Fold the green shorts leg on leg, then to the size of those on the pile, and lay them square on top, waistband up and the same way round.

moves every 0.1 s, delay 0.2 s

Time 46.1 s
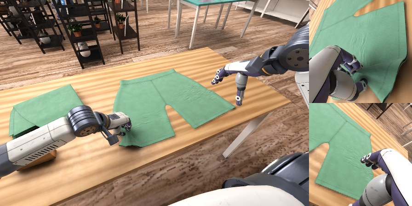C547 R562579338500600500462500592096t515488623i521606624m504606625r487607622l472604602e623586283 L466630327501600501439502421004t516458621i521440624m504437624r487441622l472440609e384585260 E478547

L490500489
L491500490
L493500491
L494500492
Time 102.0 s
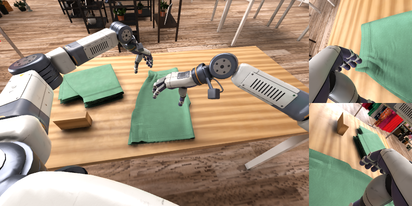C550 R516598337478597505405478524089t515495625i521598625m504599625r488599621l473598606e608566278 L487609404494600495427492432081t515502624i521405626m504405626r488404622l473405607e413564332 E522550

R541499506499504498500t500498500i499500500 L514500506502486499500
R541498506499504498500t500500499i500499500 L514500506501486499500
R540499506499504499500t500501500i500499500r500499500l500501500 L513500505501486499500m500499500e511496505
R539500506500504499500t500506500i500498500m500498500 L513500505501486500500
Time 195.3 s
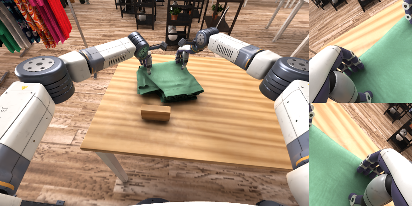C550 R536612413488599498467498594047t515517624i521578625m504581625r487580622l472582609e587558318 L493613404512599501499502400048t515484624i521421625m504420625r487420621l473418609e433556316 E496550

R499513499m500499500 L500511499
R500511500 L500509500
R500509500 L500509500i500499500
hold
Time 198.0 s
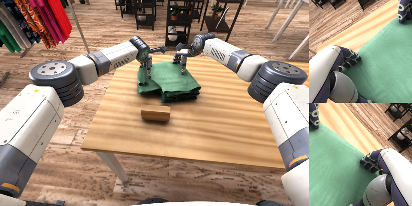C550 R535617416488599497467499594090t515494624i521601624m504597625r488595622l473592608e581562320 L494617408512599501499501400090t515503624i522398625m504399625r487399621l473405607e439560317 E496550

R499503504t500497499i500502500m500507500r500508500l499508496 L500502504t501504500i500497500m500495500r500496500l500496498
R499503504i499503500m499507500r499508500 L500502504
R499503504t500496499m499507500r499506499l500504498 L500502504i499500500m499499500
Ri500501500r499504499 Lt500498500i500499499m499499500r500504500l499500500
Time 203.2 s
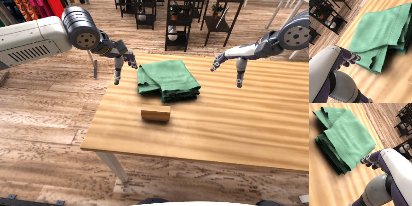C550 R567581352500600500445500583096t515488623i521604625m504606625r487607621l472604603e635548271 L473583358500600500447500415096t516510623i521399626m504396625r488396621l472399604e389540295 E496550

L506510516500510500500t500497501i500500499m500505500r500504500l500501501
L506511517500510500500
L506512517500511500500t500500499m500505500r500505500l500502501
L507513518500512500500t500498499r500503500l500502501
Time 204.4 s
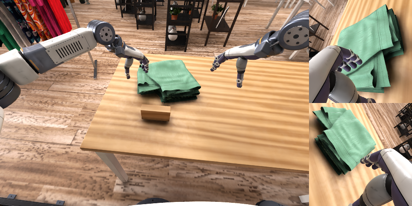C550 R567581352500600500445500583096t515488623i521604625m504606625r487607621l472604603e635548271 L481598377500600500414500449073t515497625i521410626m504409625r488410621l472406608e403553306 E496550

L504514510500512500500t500495500i500504500m500504500r500504500l500504501
L503512509501510500500t500496500i500502500m500500499
L503512507501509500500t500497500i500503500m500502500r500502500l500502500
L503511506500508500500t500497500
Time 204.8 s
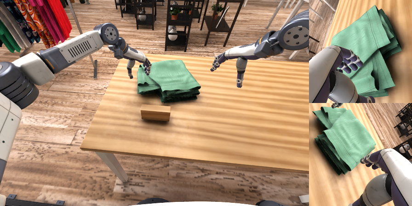C550 R567581352500600500445500583096t515488623i521604625m504606625r487607621l472604603e635548271 L482603381500600500407500465063t515492624i521414625m504415625r488414621l472413610e410557310 E496550

L502511505500507500500t500498500i500503500m500503501r500501500l500501500
L502509504500506500500t500495500m500501500r500501500
L501509503500505500500t500501500i501500500r500502500l500501500
L501507503500505500500t500501500i500501500m500501500r500501500
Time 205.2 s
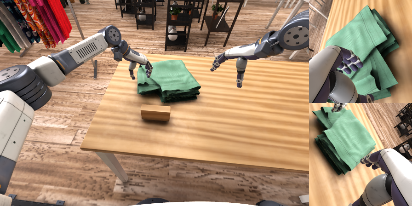C550 R567581352500600500445500583096t515488623i521604625m504606625r487607621l472604603e634548271 L483608384500600500403500475057t515489624i521417625m504417626r488416621l472414610e416560312 E496550

L501505502t500501500
hold
hold
hold
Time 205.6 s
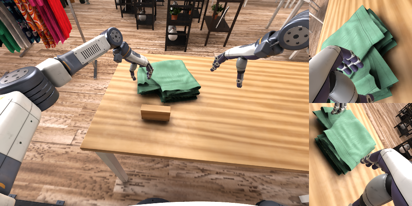C550 R567581352500600500445500583096t515488623i521604625m504606625r487607621l472604603e635548271 L484610385500600500402500480056t515489624i521418626m504418625r488417621l472415610e420562312 E496550

L499502501
L499505501
L500508502
L500509502
L500510502
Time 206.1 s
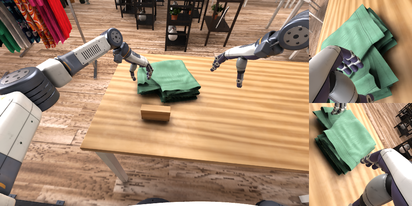C550 R567581352500600500445500583096t515488623i521604625m504606625r487607621l472604603e635548271 L484611385500600500402500480056t515489624i521418626m504418625r488417621l472415610e420563313 E496550

L500510502
L500508502
L500506501
hold
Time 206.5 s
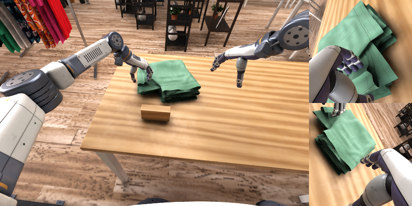C550 R567581352500600500445500583096t515488623i521604625m504606625r487607621l472604603e635548271 L484615386500600500402500480056t515489624i521418626m504418625r488417621l472415610e421564313 E496550

hold
hold
Lt500497500i500501500m500501500r500506500l500506500
Lt500492500i500504500m500502500
Lt500497500i500501500m500501500r500505500
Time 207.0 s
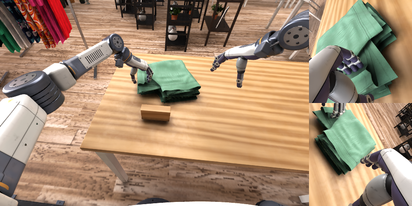C550 R567581352500600500445500583096t515488623i521604625m504606625r487607621l472604603e635548271 L484616386500600500402500480056t515489624i521418626m504418625r488417621l472415610e422565313 E496550

Lt500493499i500504499m500503499r500504500l500503500
Lt500499500i500501500m500501500
Lt500495500i500504500m500502500
Lt500501500i501500500m499500500r500501500l500501500
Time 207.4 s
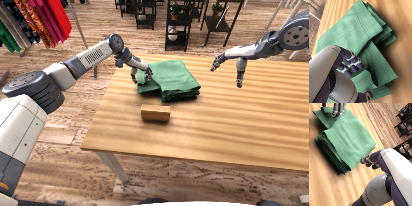C550 R567581352500600500445500583096t515488623i521604625m504606625r487607621l472604603e635548271 L484616386500600500402500480048t515483624i521421625m504420625r488424621l472422610e422565313 E496550

Lt500495500i500503500m500502500r500502500l500502500
Lt500491499i500505500m500503500
Lt501488498i500507500m500504500
Lt501489498i500507499m500505499r500503500l500503500
Lt500492498i500506499m500505499r500505500l500505500
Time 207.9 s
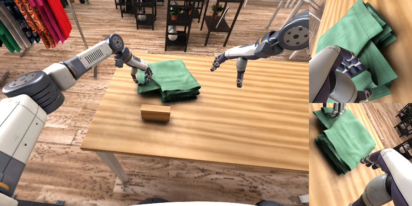C550 R567581352500600500445500583096t515488623i521604625m504606625r487607621l472604603e635548271 L484616386500600500402500480038t515477624i521425625m504422625r488427621l472425610e422565313 E496550

Lt500494499i500505499m500505500
Lm500504500r500504500l500504500
Lt500497500i500503500m500503500r500503500
Lt500497500i500503500m500503500r500503500l501503500
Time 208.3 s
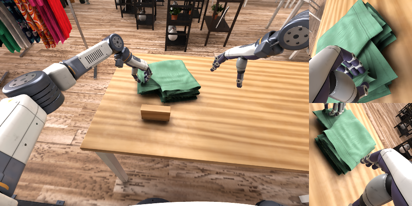C550 R567581352500600500445500583096t515488623i521604625m504606625r487607621l472604603e635548271 L484616386500600500402500480018t516465622i521434624m504429625r488432621l472429610e422565313 E496550

Lt500497500i500503500m500503500r500503500l501503500
Lt500496499i500503499m500503499r500503500l500503500
Lt500496499i500504499m500503499r500503500l500503500
Lm500503500r500503500
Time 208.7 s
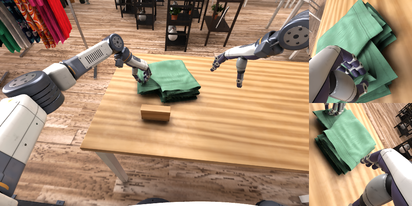C550 R567581352500600500445500583096t515488623i521604625m504606625r487607621l472604603e634548271 L484616386500600500402500480011t516461622i521437624m504433625r488436622l473434610e422565313 E496550

Li500502500
Lt500498500m500502500l500502500
L499500501i500502500m500502500r500502500
Lt500498500l500502500
L500499500i500502500m500502500r500503500l500502500
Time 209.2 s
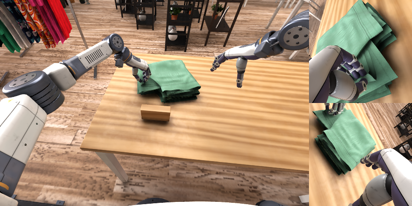C550 R567581352500600500445500583096t515488623i521604625m504606625r487607621l472604603e634548271 L484616386500600500402500480004t516457621i521441624m504436624r488438622l473437610e422565313 E496550

Lt500498500i500502500m500502500
Li500503500r500503500l500502500
Lt500497499m500502499
Li500504499m500502499r500502500l500502500
Lt500496499m500502500r500502500
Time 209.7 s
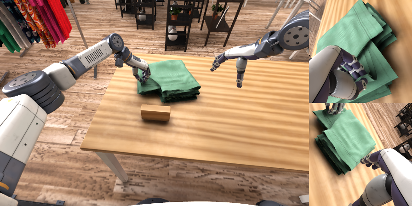C550 R567581352500600500445500583096t515488623i521604625m504606625r487607621l472604603e634548271 L484616386500600500402500480002t516457622i521442624m504438625r488441622l472440610e422565313 E496550

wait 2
L500499499t500496499i499504499m500502500r500502499l500501500
L500499498
L500499496t500495498l500501500
L500499495i500506498m500502499r500502500l500502500
L500499494
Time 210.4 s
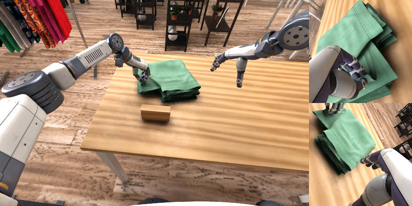C550 R567581352500600500445500583096t515488623i521604625m504606625r487607621l472604603e634548271 L484616386500600500402500480000t516456622i520442625m504441625r488444621l472442610e421565312 E496550

L500500494e493496499
L501500493e492496498
L502499493
L501500493
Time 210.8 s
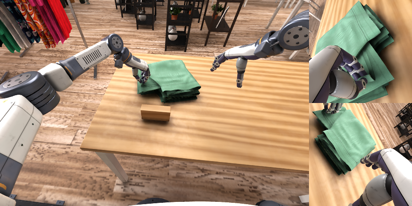C550 R567581352500600500445500583096t515488623i521604625m504606625r487607621l472604603e635548271 L484616384500600500402500480000t516456622i521442625m504441624r488446622l472444610e419565312 E496550

L501501494
L501500494
L502500495
L501500495
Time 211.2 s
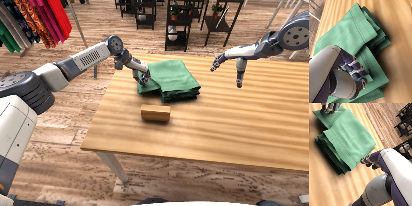C550 R567582352500600500445500583096t515488623i521604625m504606625r487607621l472604603e635548271 L484616381500600500402500480000t516456622i521442625m504441624r488446622l472444610e416564311 E496550

L501500496
hold
hold
hold
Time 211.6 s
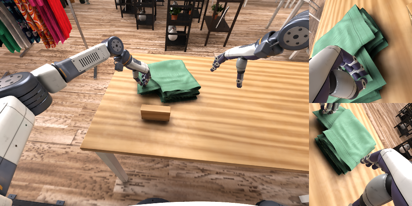C550 R567582352500600500445500583096t515488623i521604625m504606625r487607621l472604603e635548271 L485616379500600500402500480000t516456622i521442625m504441624r488446622l472444610e414564310 E496550

hold
L499501498
L499501497
L498501496
L499501496
L498502497t500499499i500503499m500501500r500498500l500498500
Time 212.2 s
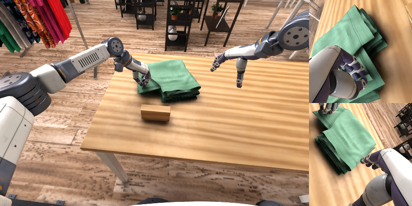C550 R567582352500600500445500583096t515488623i521604625m504606625r487607621l472604603e634548271 L485616378500600500402500480000t516456622i521442625m504441624r488446622l472444610e414564310 E496550

L498502499t500508502i500498500m500497501r500493500l500494500
L497502500t499513503i500494501m500495501r500491500l499491500
L496501499t500514502i500492501m500494501r500491500l500491500
L496501499t500510501i500493501m500495501r500491500l500493500
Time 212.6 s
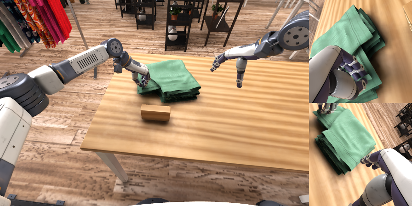C550 R567582352500600500445500583096t515488623i521604625m504606625r487607621l472604603e635548271 L484616377500600500402500480002t515458622i521442624m504441624r488443621l472441610e412565310 E496550

L496501499i500496500m500496500r500493500l501495500
L495501499t500504500i500496500m500496500r500492500l500496500
L494501499t500504500i500496500m500495500r500493500l500496500
L494501499t500504500r500494500l500496500
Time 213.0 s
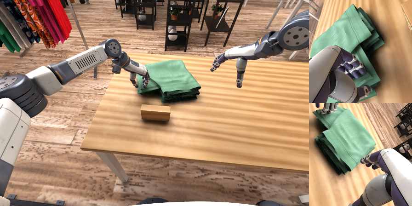C550 R567582352500600500445500583096t515488623i521604625m504606625r487607621l472604603e635548271 L482617377500600500402500480023t515472624i521434626m504434626r488432621l472431610e411565309 E496550

L493501499t500503500i500498500m500497500
L492501498t500502500
L491501498i500499500r499500500
L491501498r499502500
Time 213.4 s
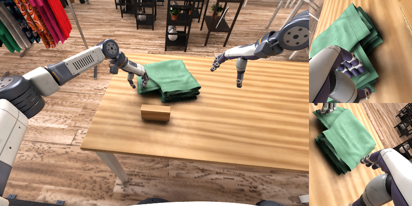C550 R567582352500600500445500583096t515488623i521604625m504606625r487607621l472604603e635548271 L480617377500600500402500480032t515477624i521430626m504428626r488424621l472427610e409565308 E496550

L492500498m500501500
L492499499r500503500
L492498499t500501500i500499500m500499500r501501500l500499500
L493497499m500499500r501501500
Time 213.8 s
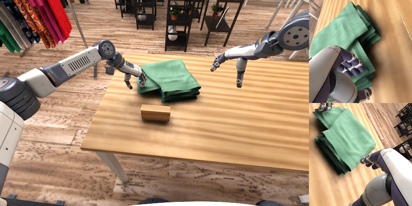C550 R567582352500600500445500583096t515488623i521604625m504606625r487607621l472604603e635548271 L476617376500600500402500480034t515477624i521429626m504428626r487426621l472426610e406566306 E496550

L493494499t500504500i500496500m500496500r500497500l500496500
L494488499
L496484499
L499489499
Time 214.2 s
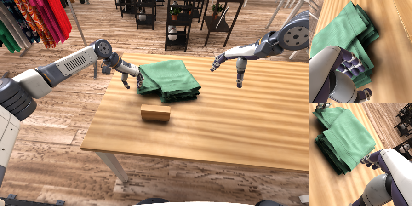C550 R567582352500600500445500583096t515488623i521604625m504606625r487607621l472604603e635548271 L473616375500600500402500480037t515479624i521427626m504427626r488426621l472425610e404565306 E496550

L500496500
hold
hold
hold
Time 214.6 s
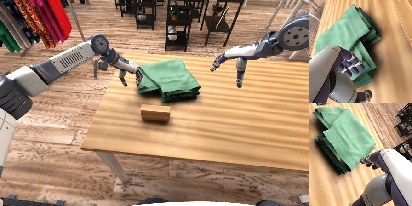C550 R567582352500600500445500583096t515488623i521604625m504606625r487607621l472604603e635548271 L472612375500600500402500480042t515481624i521425626m504424626r487424621l472422610e403564306 E496550

L500496499500499500500t500502500i500499500m500499500r500499500l500498500
L499493499500497500500t500504500i500497500m500497500r500497500l500496500e496493499
L499490499500495500500e493490497
L499489499500494500500t500505500i500495500m500495500r500495500l500496499
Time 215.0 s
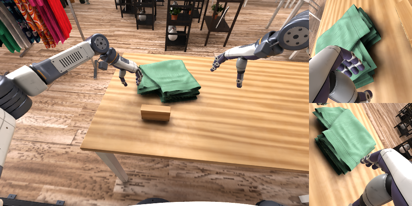C550 R567582352500600500445500583096t515488623i521604625m504606625r487607621l472604603e635548271 L472611375500600500402500479043t515482624i521424626m504424626r487423621l472421610e403563305 E496550

L499488498500493500500
L499486497500492500500t500504500i500496500m500496500r500495500l500496500
L499485496500492500500t500504500i500496500m500496500l501498500
L499484496500491500500t500505500i500495500m500495500r500495500l500496500
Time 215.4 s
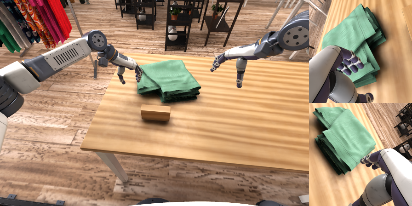C550 R567582352500600500445500583096t515488623i521604625m504606625r487607621l472604603e635548271 L472605374500600500405500469055t515488624i521418626m504418626r487418621l472416609e400559304 E496550

L500484495500491500500t500505500i500495500m500495500r500496500l500495500
L500485494500490500500t500505500i500495500m500495500r500495500l500495499
L500485494500490500500t500505500i500496500m500496500r500495500l500496499
L499485494500489500500t500506500i500495500m500495500r500494500l500496499
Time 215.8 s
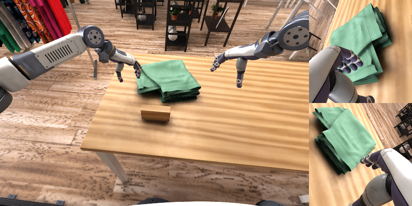C550 R567582352500600500445500583096t515488623i521604625m504606625r487607621l472604603e635548271 L472600372500600500409500459065t515493624i521413626m504413626r487413621l472410609e397556303 E496550

L499485492500488500500i500496500m500496500l500496499
L500485491500488500500t501506500i500494500m500494500r501495500l500496498
L500486490500488500500e490485492
L500487489500487500500t500505500i500495500m500495500r500495500l500496498
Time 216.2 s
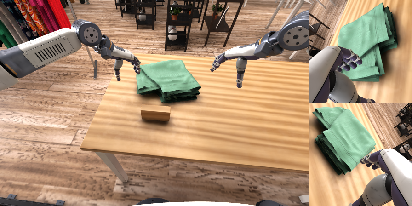C550 R567582352500600500445500583096t515488623i521604625m504606625r487607621l472604603e635548271 L471594369500600500417500444077t515499624i521407626m504407626r487406621l472406607e393552300 E496550

L500488488500487500500
L500489487500488500500t500504500i500496500m500495500r500495500l500497499
L501488488500489500500
L501490487500489500500t500504499i500497499m501496499r500496500l500497498
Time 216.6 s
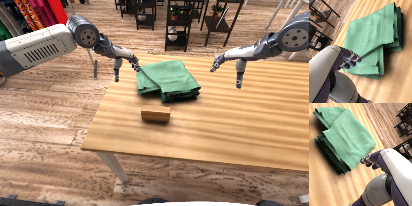C550 R567582352500600500445500583096t515488623i521604625m504606625r487607621l472604603e635548271 L471588364500600501429500429091t515506624i521400626m503401626r487400621l472401605e389546297 E496550

L501491487500490500500
L500492487500491500500t500503499i500497499m500497500r500497500l500497498
L500493489500492500500
L500494490499492500500t500502499i500494498m500497500r500497500l500498499
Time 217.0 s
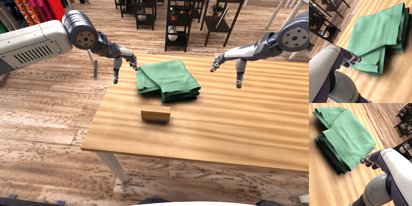C550 R567582352500600500445500583096t515488623i521604625m504606625r487607621l472604603e635548271 L472585360500600501439501421096t515510624i521400626m504397625r488396621l472398603e388543295 E496550

L501495491499493500500
L501496492500495500500r500499500e500492498
L501498495500497500500l500501501
Ll500501501
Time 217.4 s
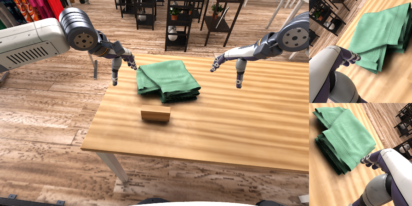C550 R567582352500600500445500583096t515488623i521604625m504606625r487607621l472604603e635548271 L472583356500600500448500415096t515512623i521396625m504394625r487393621l472396602e387541294 E496550

Ll500499500
Ll500499500
hold
hold
hold
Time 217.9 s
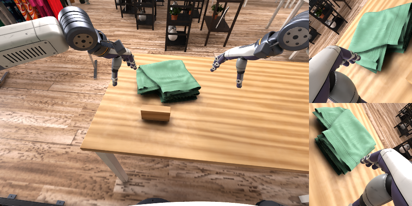C550 R567582352500600500445500583096t515488623i521604625m504606625r487607621l472604603e635548271 L472582355500600500450500414096t515512623i521396625m504394625r487393621l472396602e387539294 E496550

hold
hold
hold
hold
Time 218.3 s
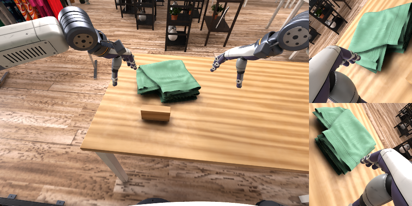C550 R567582352500600500445500583096t515488623i521604625m504606625r487607621l472604603e635548271 L472582355500600500450500414096t515512623i521396625m504394625r487393621l472395602e387539294 E496550

hold
hold
hold
hold
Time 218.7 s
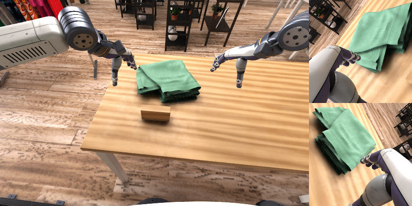C550 R567582352500600500445500583096t515488623i521604625m504606625r487607621l472604603e635548271 L472582355500600500450500414096t515512623i521396625m504394625r487393621l472395602e387539294 E496550

done
